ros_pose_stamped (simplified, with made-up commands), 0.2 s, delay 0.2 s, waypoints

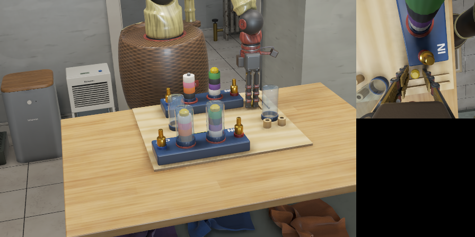R 561 -53 32, 0 -1 -100, -84 54 -1, 40. Base. Camera 1724 -1244 769, -72 54 -44, 62 78 -6
pose: {position: {x: 0.5613, y: -0.0533, z: 0.0324}, orientation: {x: 0.479, y: -0.878, z: 0.005, w: 0.000}}
gripper: {position: 0.0402}
base: {forward: 0.0000, left: 0.0000, turn_left: 0.000}

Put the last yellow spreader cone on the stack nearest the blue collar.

pose: {position: {x: 0.5612, y: -0.0533, z: 0.0324}, orientation: {x: 0.479, y: -0.878, z: 0.006, w: 0.001}}
gripper: {position: 0.0243}
base: {forward: 0.0003, left: -0.0002, turn_left: 0.000}
